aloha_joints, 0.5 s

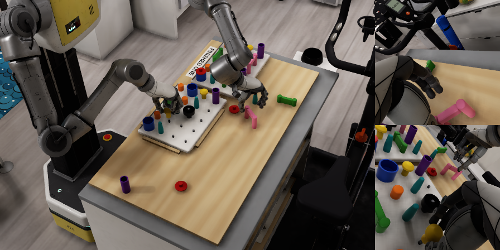R joints 27 28 -56 129 15 -87 43, 489 -26 920, 0 0 -100, 85 53 0, 25, tips 15 28 134, 26 69 135, 7 69 135, -11 47 60. L joints 74 27 -74 58 -135 88 -77, 749 130 916, 0 0 -100, -59 -80 0, 53, tips 13 -16 134, 25 -86 136, 7 -86 136, -11 -43 71. Torso joints 804. Base. Camera 1244 -1077 2190, -37 58 -72, 87 50 -5
[1.288, 0.463, -1.292, 1.020, -2.359, 1.529, -1.338, 0.51, 0.013, -0.016, 0.134, 0.025, -0.086, 0.136, 0.007, -0.086, 0.136, -0.011, -0.043, 0.071, 0.475, 0.486, -0.977, 2.246, 0.259, -1.511, 0.758, 0.24, 0.015, 0.028, 0.134, 0.026, 0.069, 0.135, 0.007, 0.069, 0.135, -0.011, 0.047, 0.060, 0.804, 0.000, 0.000, 0.000]

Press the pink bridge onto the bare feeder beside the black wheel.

[1.278, 0.456, -1.298, 1.013, -2.365, 1.518, -1.333, 0.42, 0.014, -0.021, 0.134, 0.025, -0.080, 0.136, 0.007, -0.079, 0.136, -0.011, -0.043, 0.071, 0.464, 0.486, -0.983, 2.229, 0.249, -1.487, 0.753, 0.10, 0.012, 0.041, 0.131, 0.025, 0.063, 0.133, 0.006, 0.064, 0.133, -0.011, 0.047, 0.060, 0.804, 0.000, 0.000, 0.000]
